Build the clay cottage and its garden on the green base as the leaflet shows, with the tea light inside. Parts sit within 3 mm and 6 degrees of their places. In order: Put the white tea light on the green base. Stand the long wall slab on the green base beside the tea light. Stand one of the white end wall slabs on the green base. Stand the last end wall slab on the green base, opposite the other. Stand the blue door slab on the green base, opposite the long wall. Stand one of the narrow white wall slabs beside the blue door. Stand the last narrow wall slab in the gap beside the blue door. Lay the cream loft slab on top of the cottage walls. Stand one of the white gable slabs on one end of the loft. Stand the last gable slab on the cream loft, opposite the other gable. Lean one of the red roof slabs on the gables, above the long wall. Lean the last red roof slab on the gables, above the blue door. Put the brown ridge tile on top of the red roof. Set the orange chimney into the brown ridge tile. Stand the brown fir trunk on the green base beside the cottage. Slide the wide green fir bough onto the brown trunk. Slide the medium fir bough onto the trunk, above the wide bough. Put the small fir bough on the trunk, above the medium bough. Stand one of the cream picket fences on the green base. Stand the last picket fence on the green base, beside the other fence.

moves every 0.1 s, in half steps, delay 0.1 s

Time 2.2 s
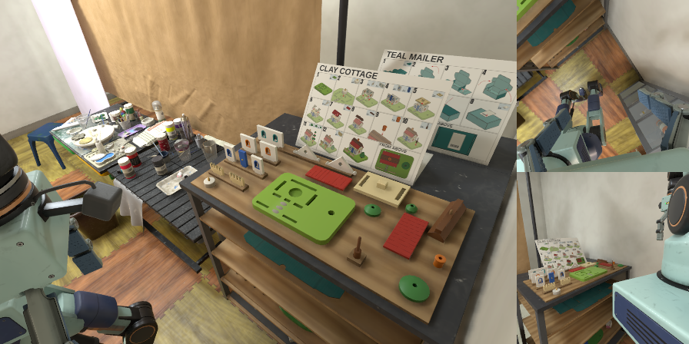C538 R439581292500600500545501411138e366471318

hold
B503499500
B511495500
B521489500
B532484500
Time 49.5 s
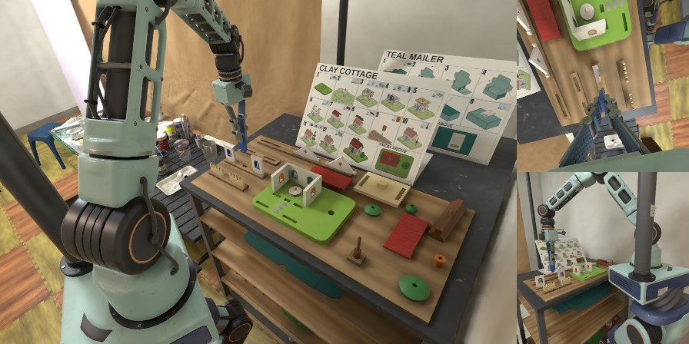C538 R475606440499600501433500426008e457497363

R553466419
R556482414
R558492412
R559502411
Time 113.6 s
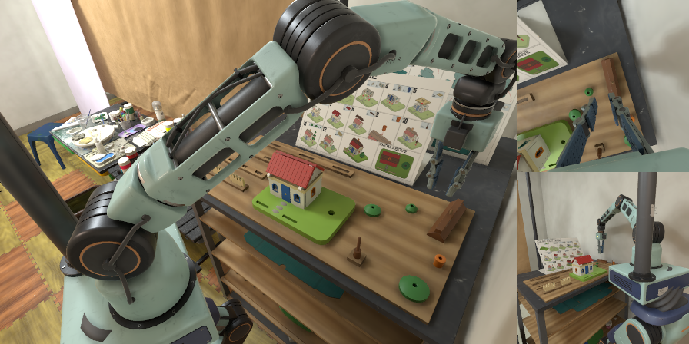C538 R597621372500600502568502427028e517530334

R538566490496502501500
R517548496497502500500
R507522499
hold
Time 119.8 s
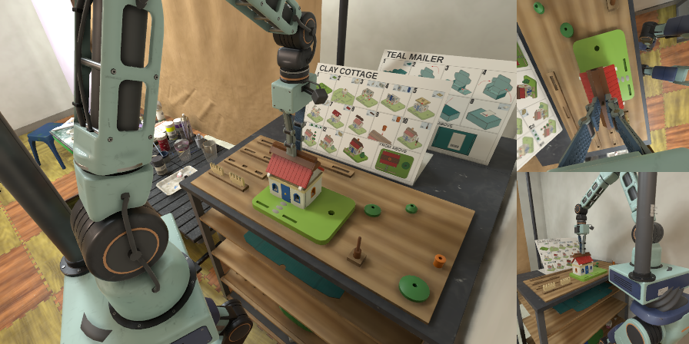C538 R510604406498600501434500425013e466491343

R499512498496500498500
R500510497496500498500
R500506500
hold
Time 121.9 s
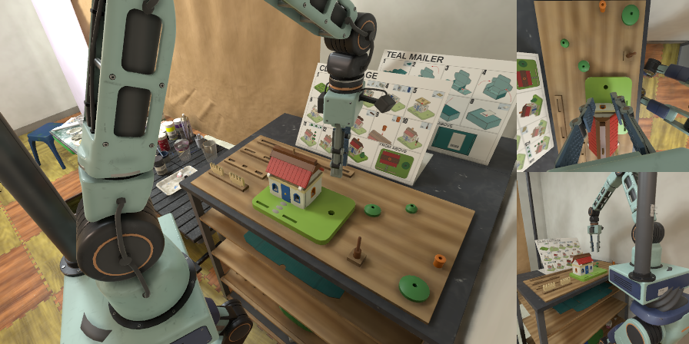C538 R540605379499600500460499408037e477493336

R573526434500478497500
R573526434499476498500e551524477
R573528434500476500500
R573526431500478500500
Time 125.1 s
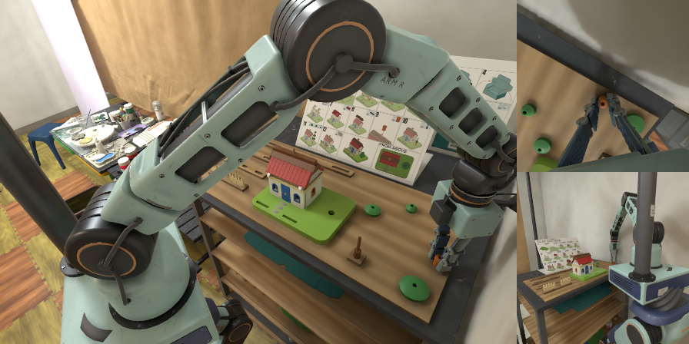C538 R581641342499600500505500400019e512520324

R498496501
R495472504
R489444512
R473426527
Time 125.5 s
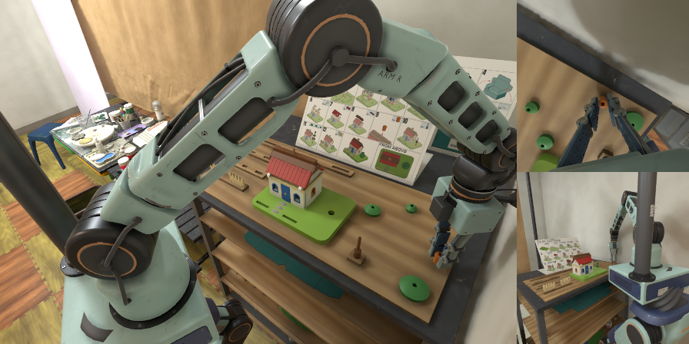C538 R579632344500600501505501400019e509516324

R456428541
R443436551
R434444558
R431454564
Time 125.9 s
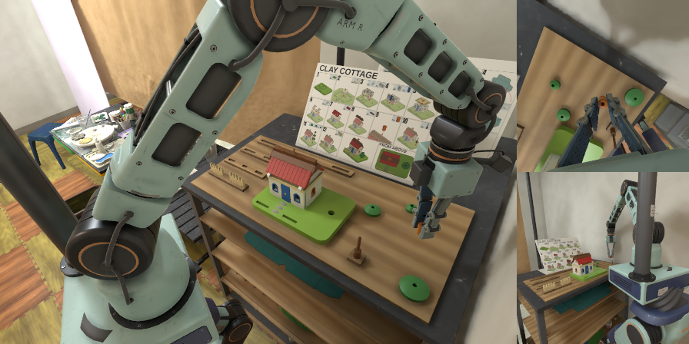C538 R566619356500600500505500400019e497504328

R431460564
R429460565
R429460565501498502500
R429460565
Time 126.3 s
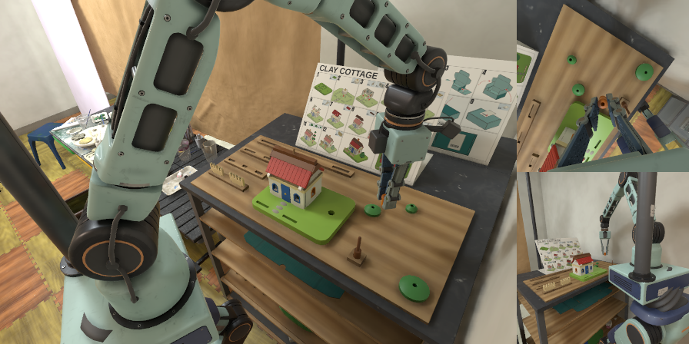C538 R550610370500600501506501400019e485497332

R429460565e457478507
R427460566
R430462566
R429460568
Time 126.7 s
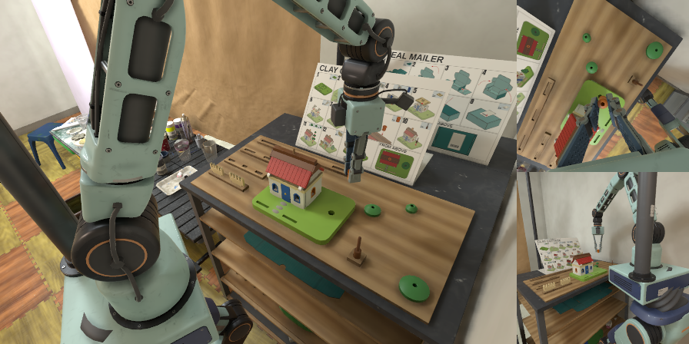C538 R536602382500600500506500400019e475492334

R431460564
R429460565
R429462565498498501500
R431470564
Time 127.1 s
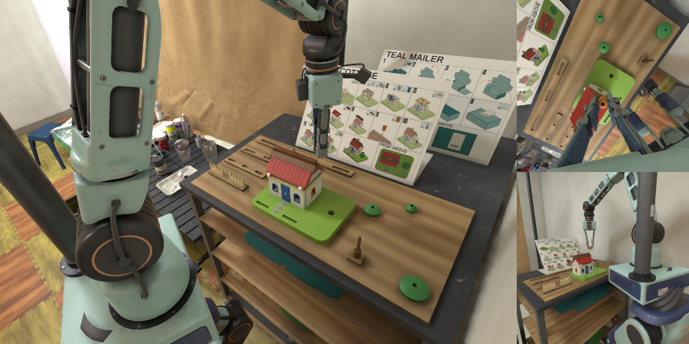C538 R518593398500600499507499400019e467490336

R434480561
R453506543501500502500
R473528524
R490526510
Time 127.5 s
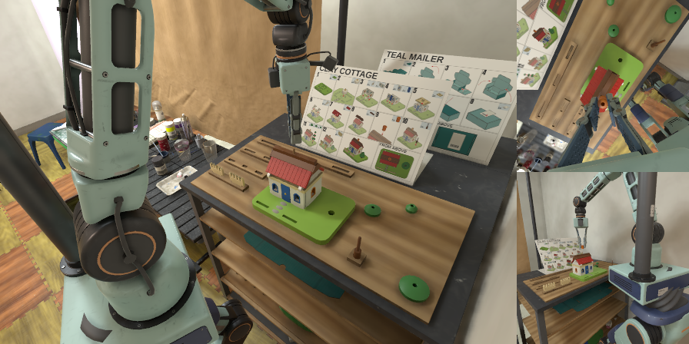C538 R509595406499600499507499400019e465490339

hold
hold
hold
hold
R502502499
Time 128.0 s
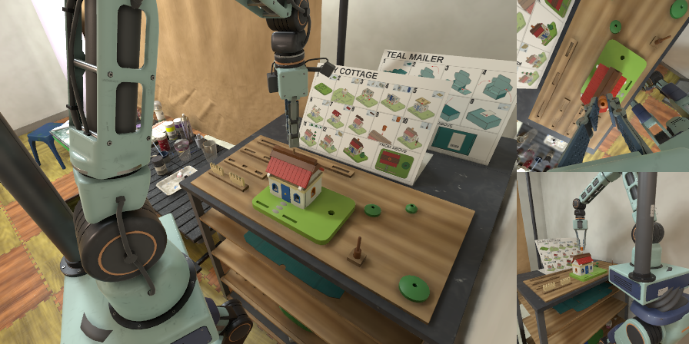C538 R509595406499600500507500400019e466490339

R502504499
R502508499
R500510500
R500510500
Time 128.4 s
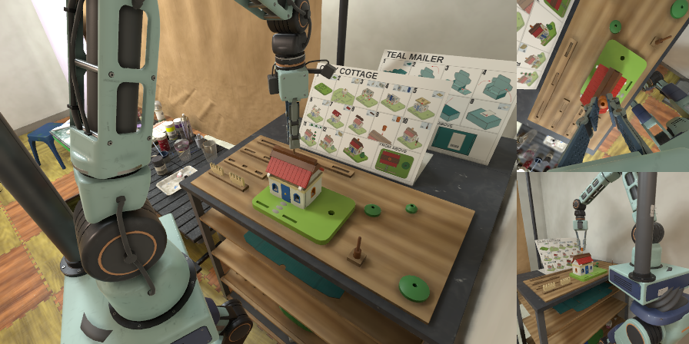C538 R510597406499600500507500400019e466490340

R500510500
R500514500
R500516500
R500516500
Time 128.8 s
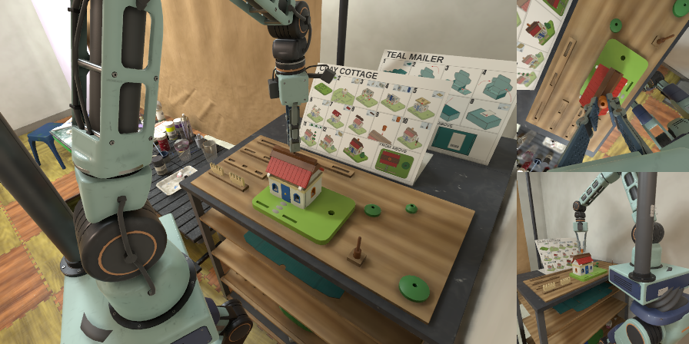C538 R510600406499600500507500400019e467491340

R501512502
R500506500
R500502500
hold
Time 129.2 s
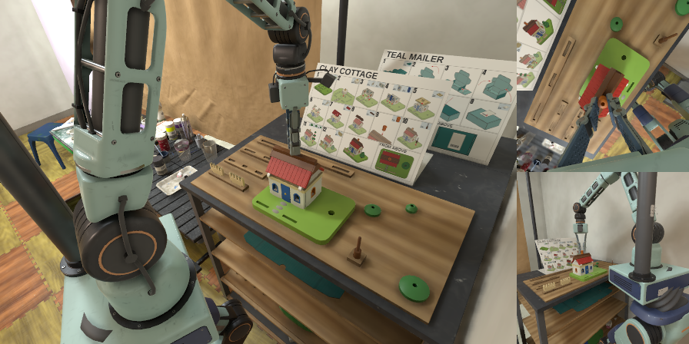C538 R510601406499600500507500400019e468491341

hold
R500502500500500500513
hold
hold
hold
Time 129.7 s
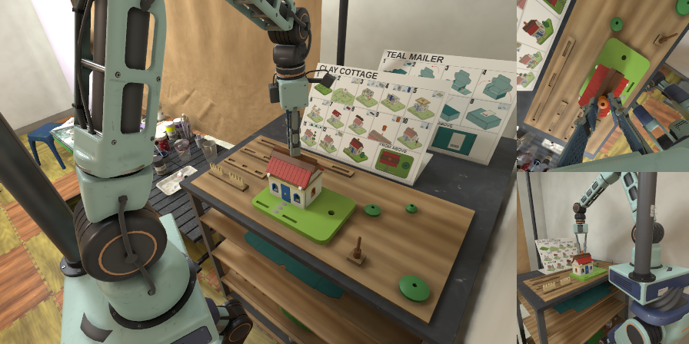C538 R510602406499600500507500400032e468491341

R500484500
R500458500
R505442491
R513444474
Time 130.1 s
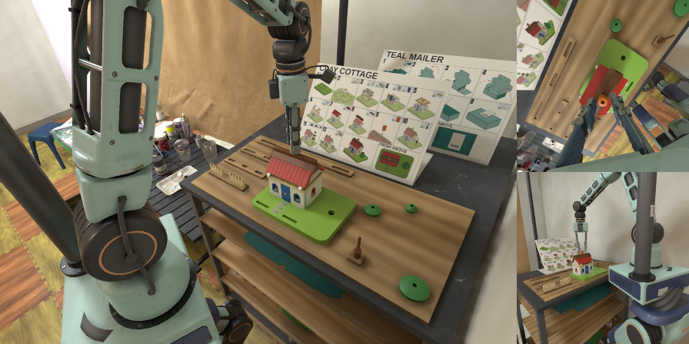C538 R510594405500600500507500400032e465490339

R524460453
R533484432
R540508422
R543522416
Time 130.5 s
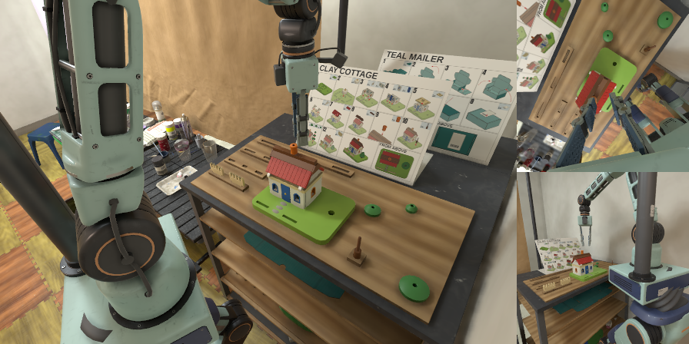C538 R516589394500600500507500400032e461487332

R542530415500502500500
R542532415
R542532418
R542534418
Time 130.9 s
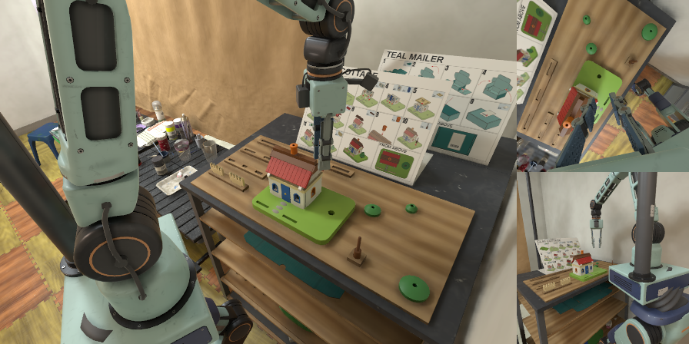C538 R525595376499600501506501400032e462487328

R540538416
R540542419
R538552426
R533564435
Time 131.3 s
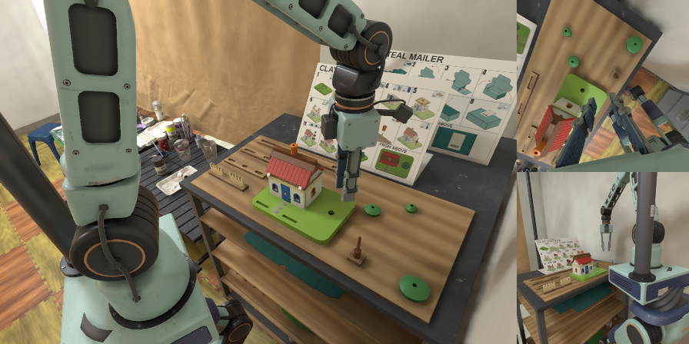C538 R534604358499600501506501400032e468489326

R522566454499502498500
R513562474e540516496
R507544489
R502520496
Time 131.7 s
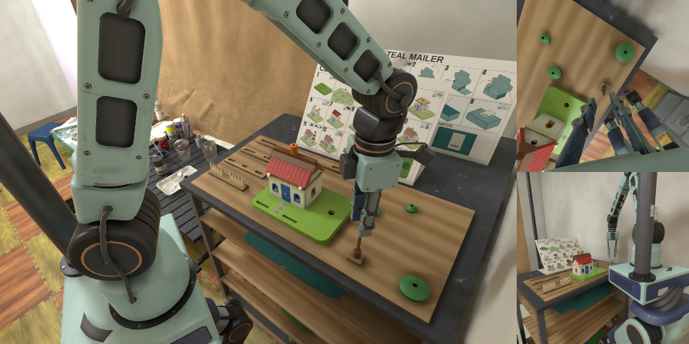C538 R539619350499600501505501400032e477492325

hold
hold
hold
hold
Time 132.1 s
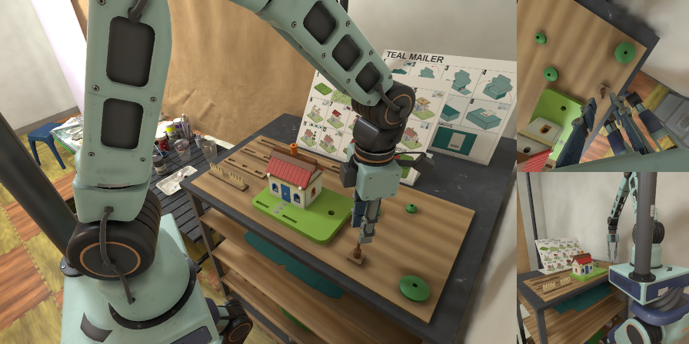C538 R539619349500600501505501400032e477492325

R500522500
R501544502498500501500
R501554502
R500550500
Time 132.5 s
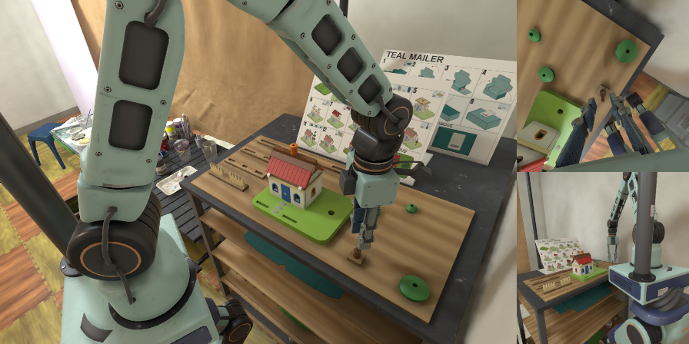C538 R539628350499600500505500400032e482495327

R499550498
R500550500
R501534502
R500516500
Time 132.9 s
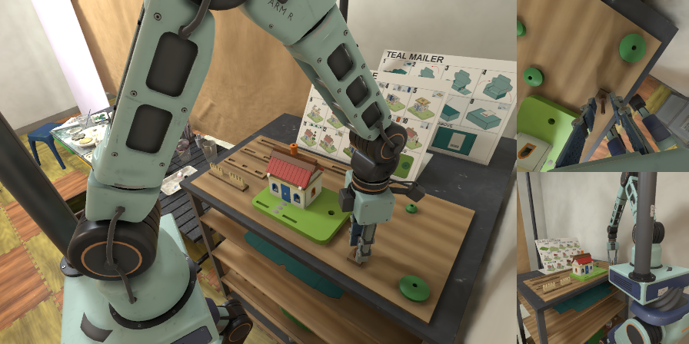C538 R539637350499600500505500400032e488499329

R499504498
R500502500
hold
R500500500500500500468
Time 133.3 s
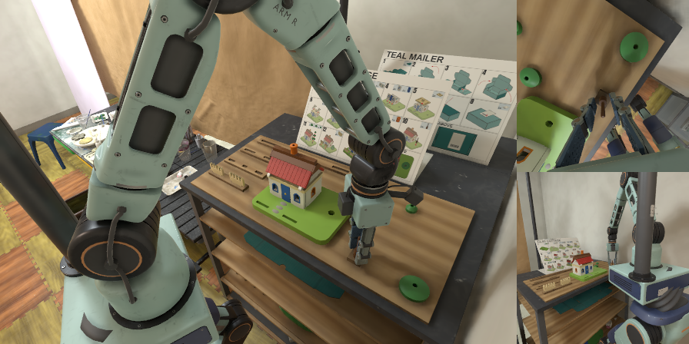C538 R539638350499600500505500400032e489499329

hold
hold
hold
hold
